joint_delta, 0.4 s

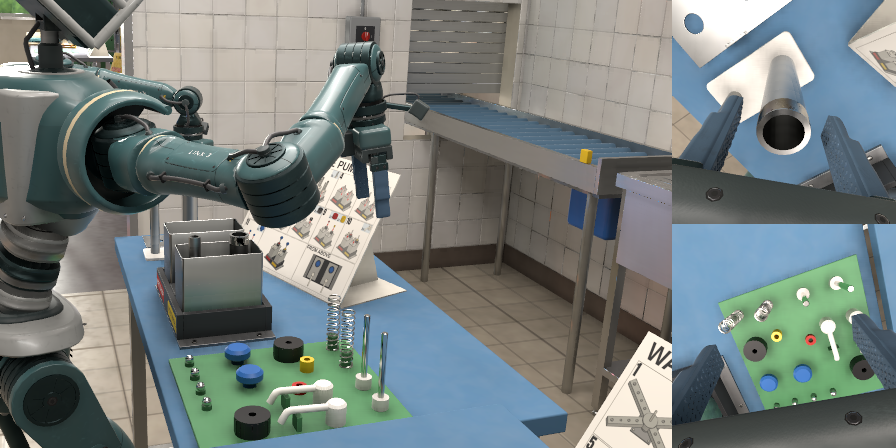R joints 104 85 -77 116 -84 108 -123, 361 -415 316, 14 -6 -99, -44 -90 -1, 101. L joints 104 61 -111 100 -85 80 -119, 465 324 160, 1 -1 -100, 39 -92 1, 63. Torso joints 428. Base. Camera -458 -1290 623, 62 73 -28, 77 -64 4

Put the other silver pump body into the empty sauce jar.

L500500500500500500505462
